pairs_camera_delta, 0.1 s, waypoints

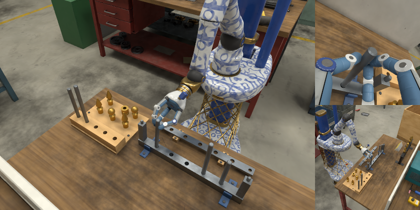R -1 68 819, -63 72 -29, -76 -47 46, 11, tips 0 -19 147, 9 7 144, -8 6 144. Base. Camera 777, 0 -72 -69

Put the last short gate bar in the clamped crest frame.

position x=+0 y=+6 z=+6 grip=-11 thumb thumb_x=+0 thumb_y=+18 thumb_z=-9 index index_x=-1 index_y=-11 index_z=-4 middle middle_x=+0 middle_y=-12 middle_z=-3 | base forward=+0 left=+0 turn_left=+0.0
